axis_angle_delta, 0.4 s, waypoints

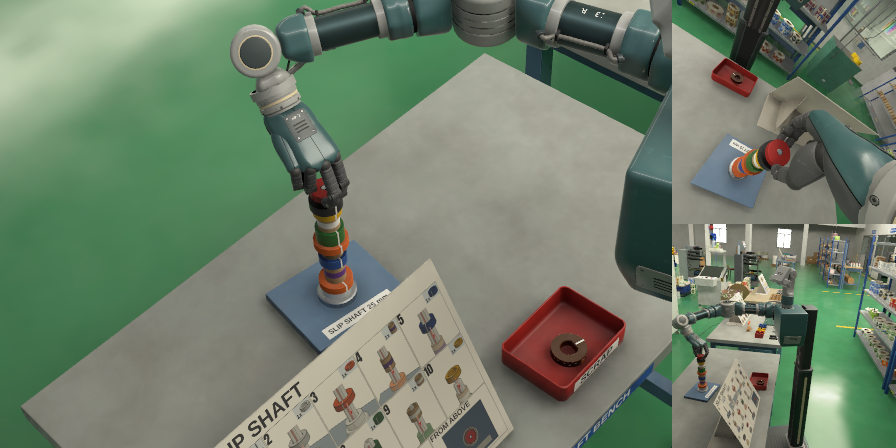R 560 38 259, 0 -1 -100, -90 43 0, 33, tips 14 23 124, 24 72 125, 6 70 124, -10 40 59, -21 39 53. Base. Camera -86 976 1396, 38 -57 -73, -87 -48 -8

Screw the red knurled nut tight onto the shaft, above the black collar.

position: -0.2 -0.1 -0.1; rotation: 0.00 -0.01 -1.00 50.0; gripper: 1.8; thumb: 0.6 2.6 -0.8; index: -0.2 -1.4 -0.4; middle: -0.1 -1.0 -0.3; ring: -0.1 0.2 -0.3; little: 0.0 0.1 -0.1
base: 0.0 0.0 0.0
